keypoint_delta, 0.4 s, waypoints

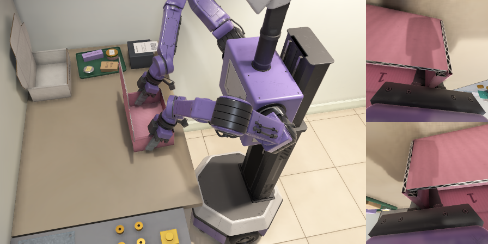R -150 1020 970, -50 86 -10, 26 4 -96, 15. L -89 1024 741, -47 87 -15, 25 -3 -97, 14. Base. Camera 1047, 3 77 64, 100 -4 0

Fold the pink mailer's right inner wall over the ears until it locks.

R500514497501499502499501510 L500503505497496499501498483 B500500500
